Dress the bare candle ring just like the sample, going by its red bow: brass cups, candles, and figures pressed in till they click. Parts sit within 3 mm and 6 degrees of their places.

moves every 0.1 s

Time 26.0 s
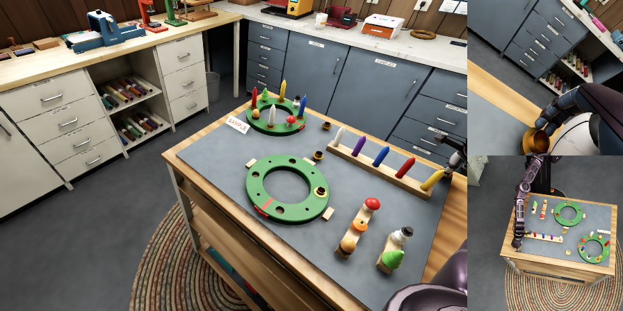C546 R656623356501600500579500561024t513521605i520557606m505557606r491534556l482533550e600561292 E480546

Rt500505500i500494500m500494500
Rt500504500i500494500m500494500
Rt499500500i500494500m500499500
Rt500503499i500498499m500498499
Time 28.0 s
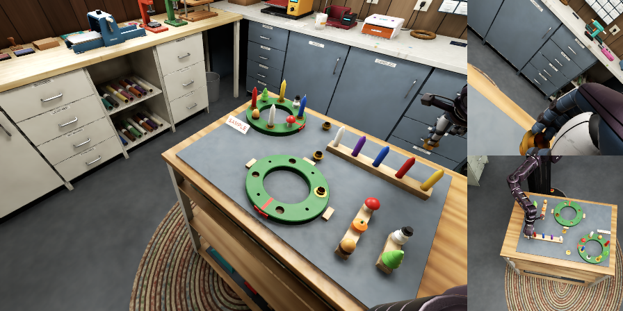C546 R626594359501600500568499573014t513525604i520550605m505553605r492534548l482534544e608555277 E480546

R440496508499490501500
R439496508499489501500
R439497508499489501500
R439496507499489501500
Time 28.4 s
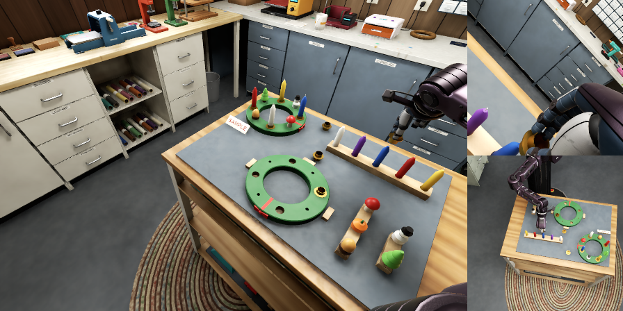C546 R602592362501600501558499582014t513525604i520550605m505553606r492535548l482534543e607554279 E480546

R440496507499489501500
R442496507499490501500
R451497507499492501500
R460498506500494501500e494496511
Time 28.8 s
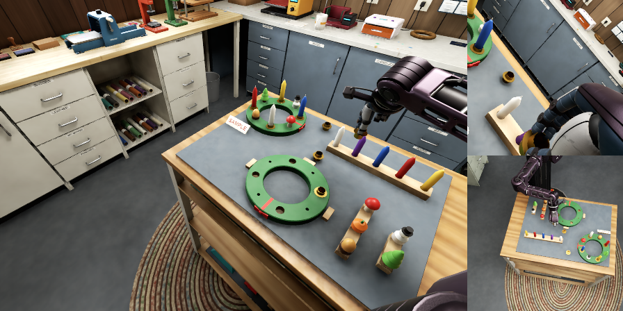C546 R579589363501600500547500588014t513525604i520550605m505553606r492535548l482534543e604553287 E480546

R467498505500494501500
R463498505500494501500t500511497i499495498m500493497r499501499l500501499
R454496506499493501500
R446497508500492500500e483476522
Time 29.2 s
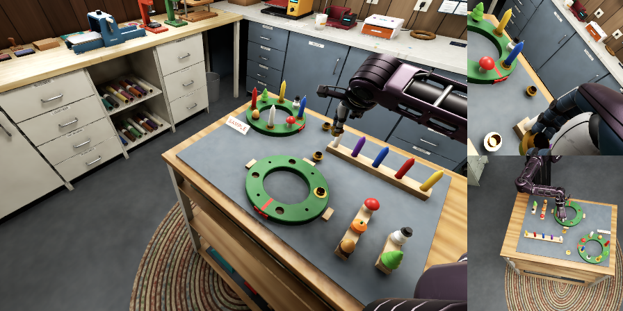C546 R563588365500600500539500592014t513525605i520550605m505553606r491536547l482535543e599550294 E480546

R444503507500493500500e479476524
R453513506500494500500e481483520
R469526504499495501500t501514496m500492497
R484535503499496501500t501516495i499494498m500491496
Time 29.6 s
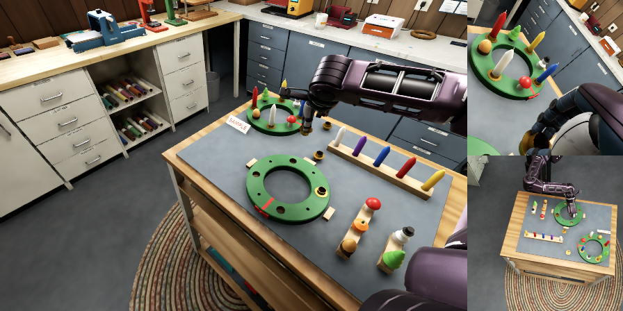C546 R545591367500600500531500595014t513525605i520550605m505553606r491536547l482535543e592543303 E480546

R494540502
R499539502
R501540502t501514496m499492497
R501537502t501516495m499491496
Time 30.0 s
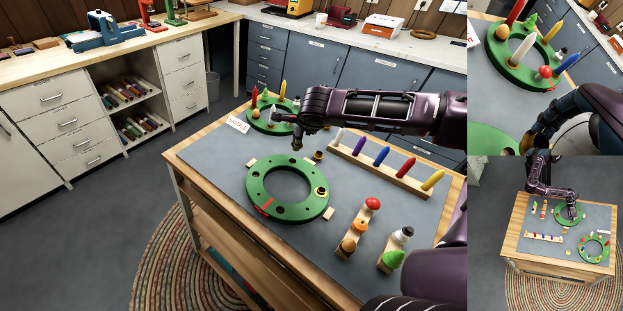C546 R543606367500600499529501596014t513525605i520550605m506553606r491536547l482535543e590547306 E480546

R501530502t501514496m499492497
R500522502t501512497i499496499m500493497
R500512501
Re504496496
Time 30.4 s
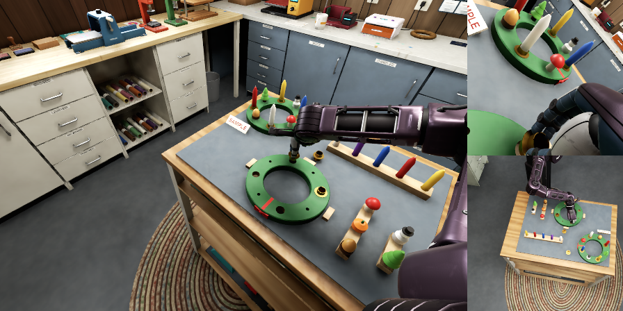C546 R543615367500600500529500596014t513525605i520551605m506553606r491536547l482535543e588550307 E480546

hold
hold
R501505504501500498500
R501509505502500496500
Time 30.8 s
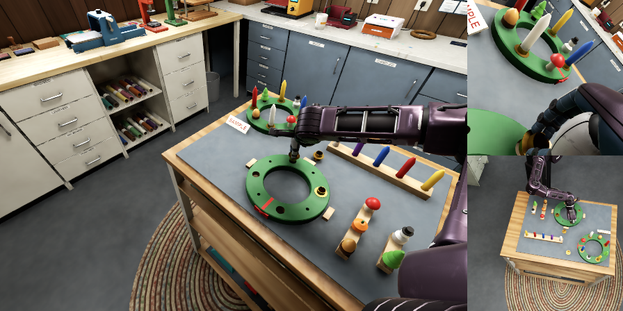C546 R543615367500600500529500596015t513525605i520551605m506553606r491536547l482535543e588549308 E480546

R501511505502500496500
R501510503
R501510502
R501510502
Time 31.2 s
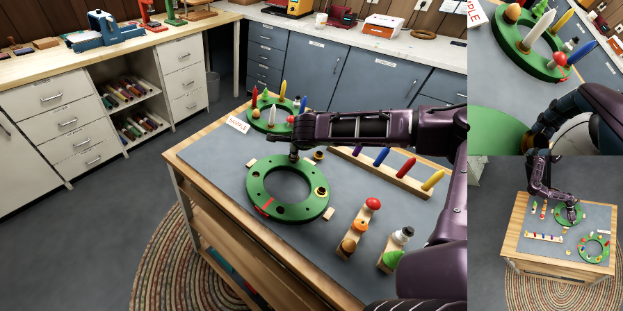C546 R544618367504600502529497596014t513525605i520550605m506553606r491536547l482535543e587551309 E480546

R501512502
R501512502
R501509502t502513496
R500505502
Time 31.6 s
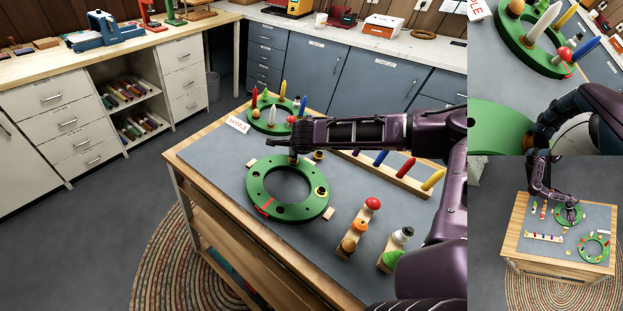C546 R544622368504600502529497596014t513524605i520550605m506553606r491536547l482535543e586552310 E480546

hold
hold
hold
R501502502t501506499i499498500m500496499
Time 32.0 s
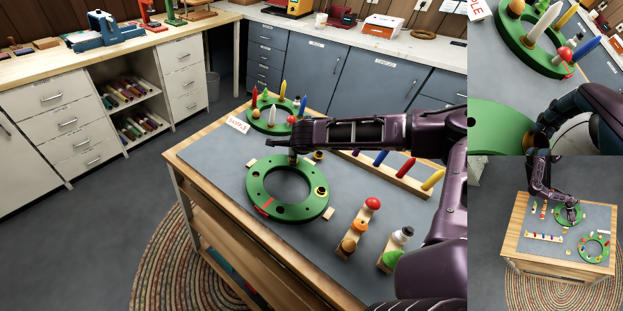C546 R544622368504600502529497596015t513525605i520551606m506553606r491536547l482535543e586552310 E480546

Rt499500500i500499500m500499500
R501501502t500498500i500502500m500502500
R500500502t500496500i500504500m500504500
R500494502t500490499i501513499m500511499r500500501l500500501
R501488502499500500500t500487499i500515499m500513499r500498505l500498504
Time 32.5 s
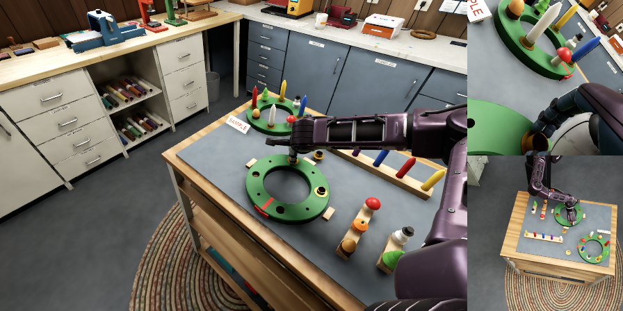C546 R544620367504600502529497596024t513520605i520556606m506558606r491536547l482535543e586551309 E480546

R501485502499500502500t500492500i500511500m499509500r500499504l500499503
R501488502498500504500i499505500r501498504l501499505
R501493502r500500504
Rt500501500m500499500l501499503
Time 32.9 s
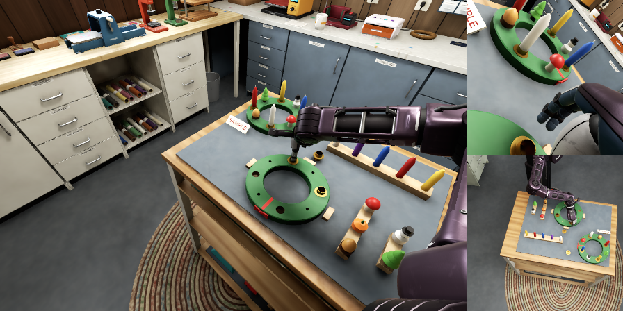C546 R544615368500600500529500596042t513512605i520567605m505567606r492534552l482533548e588550308 E480546

Rr500501503l500499502
Rr500500502l500500501
Rl500500501
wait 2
R502503502
R503503502
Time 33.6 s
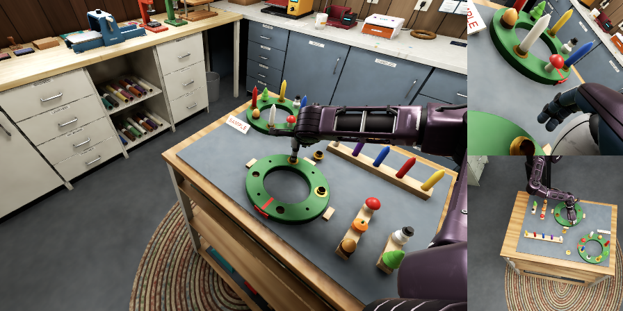C546 R544615368500600500529500596041t513512604i520567605m505566606r492534555l482533550e588550308 E480546

hold
hold
hold
B501501499
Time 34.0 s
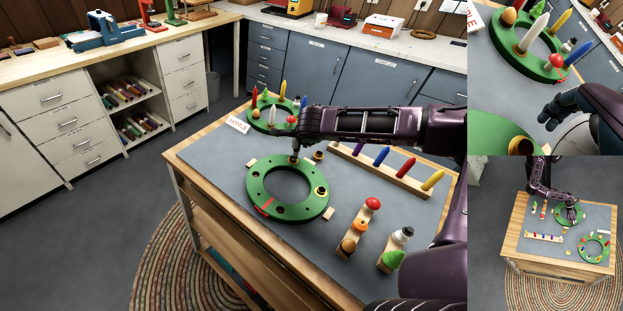C546 R544615368500600500529500596041t513512604i520567605m505566606r492534555l482533550e589550307 E480546

B508505494
B519513487
B532521478
B541527471
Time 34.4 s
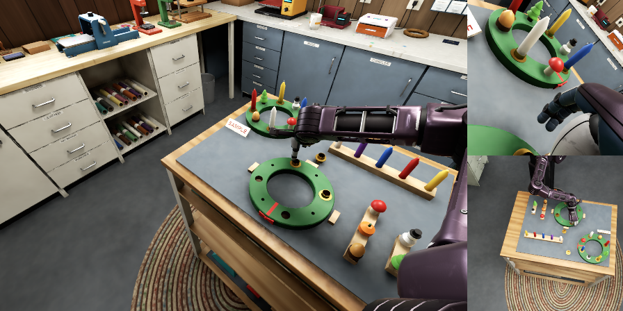C546 R544615368500600500529500596041t513512604i520567605m505566606r492534555l482533550e589550307 E480546

B549531465
B553534463
B554534462
B551533464
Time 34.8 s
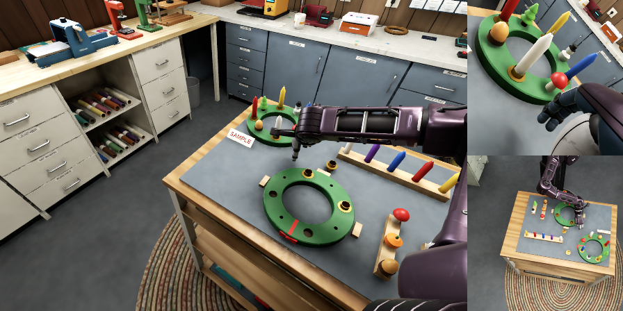C546 R544615367501600500529500596041t513512604i520567605m505566606r492534555l482533550e590550306 E480546

R501502501 B546529467
B538523473
B527517481
B514510490
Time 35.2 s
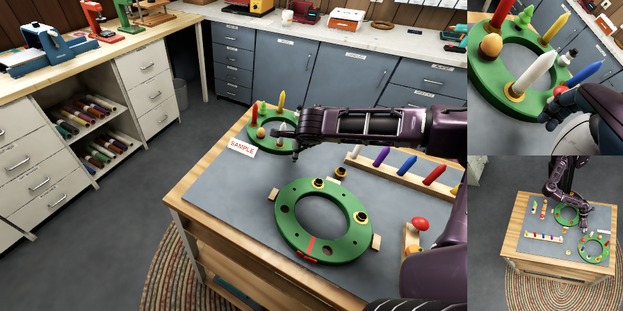C547 R544615364500600500529500596041t513512604i520567605m505566606r492534555l482533550e590550302 E480546

hold
hold
hold
hold
